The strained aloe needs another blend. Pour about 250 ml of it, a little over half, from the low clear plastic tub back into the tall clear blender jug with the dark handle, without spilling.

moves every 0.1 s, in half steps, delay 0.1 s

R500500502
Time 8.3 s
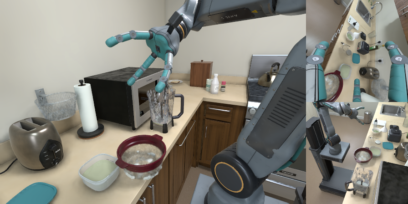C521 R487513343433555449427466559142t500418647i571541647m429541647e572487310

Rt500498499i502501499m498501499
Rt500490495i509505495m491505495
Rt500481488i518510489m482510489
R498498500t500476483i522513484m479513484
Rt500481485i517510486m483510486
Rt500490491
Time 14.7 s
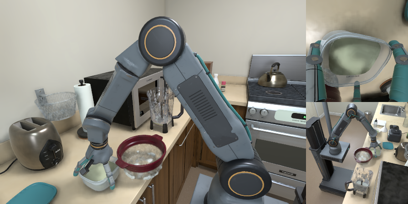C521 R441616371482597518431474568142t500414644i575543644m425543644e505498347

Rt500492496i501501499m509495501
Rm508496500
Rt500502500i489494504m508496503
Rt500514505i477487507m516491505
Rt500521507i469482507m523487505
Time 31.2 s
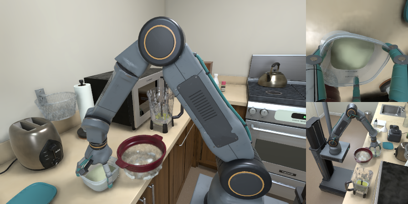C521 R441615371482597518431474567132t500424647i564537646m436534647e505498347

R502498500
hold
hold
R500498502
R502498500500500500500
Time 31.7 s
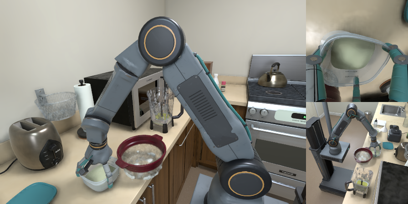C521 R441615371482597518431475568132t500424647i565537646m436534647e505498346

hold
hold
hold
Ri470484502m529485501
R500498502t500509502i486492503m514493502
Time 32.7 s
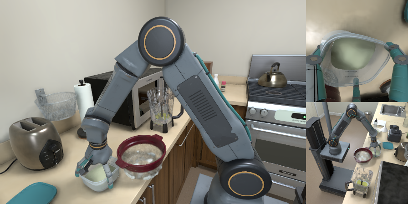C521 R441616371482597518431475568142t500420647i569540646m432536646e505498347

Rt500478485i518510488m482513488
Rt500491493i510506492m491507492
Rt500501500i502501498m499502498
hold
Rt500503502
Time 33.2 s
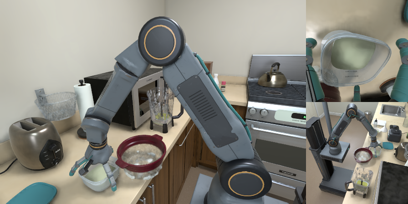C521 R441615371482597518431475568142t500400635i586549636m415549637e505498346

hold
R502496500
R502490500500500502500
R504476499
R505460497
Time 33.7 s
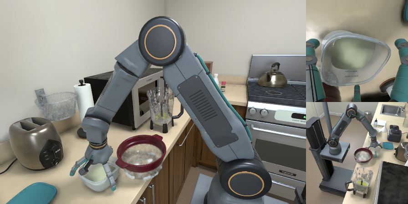C521 R441615371482597518431475567142t500403637i584549637m416549637e505497346

R509440494502502502500
R510422492
R512410491505504505500
R512406491508506508500
R512412491508506508500
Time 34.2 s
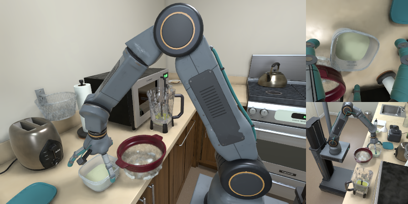C521 R443601369480596520432472568142t500403637i584549637m416549637e515492343

R510426492508504506500
R509444494
R505462497
R502478498
R500490500
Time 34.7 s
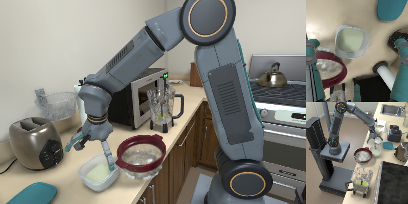C521 R445586368477594525435466568142t500403637i584549637m416549637e526487339

hold
hold
hold
hold
R502500502
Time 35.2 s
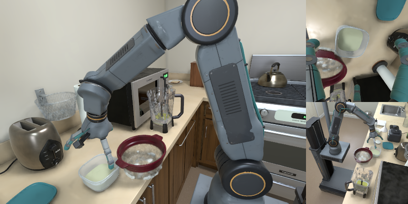C521 R445585367477594525435466568142t500403637i584549637m416549637e527487339

R503500503
hold
hold
hold
hold
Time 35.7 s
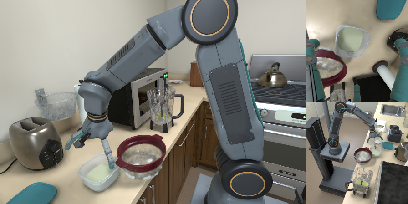C521 R445585368477594525435466568142t500403637i584549637m416549637e527487339

hold
hold
hold
hold
hold
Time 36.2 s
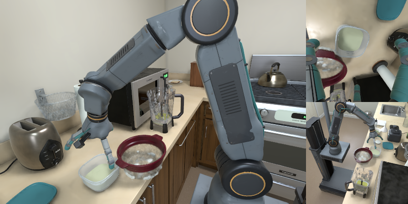C521 R445585368477594525435466568142t500403637i584549637m416549637e527487339

hold
hold
hold
hold
hold
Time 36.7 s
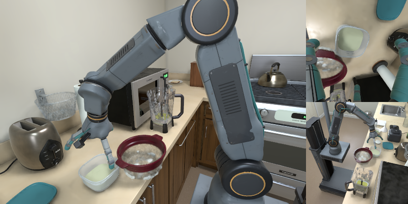C521 R445585368477594525435466568142t500403637i584549637m416549637e527487339

hold
hold
hold
hold
hold
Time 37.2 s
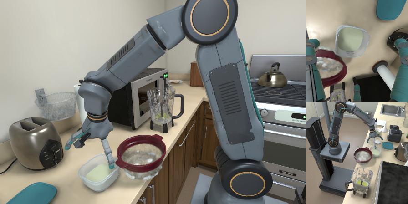C521 R445585368477594525435466568142t500403637i584549637m416549637e527487339

done
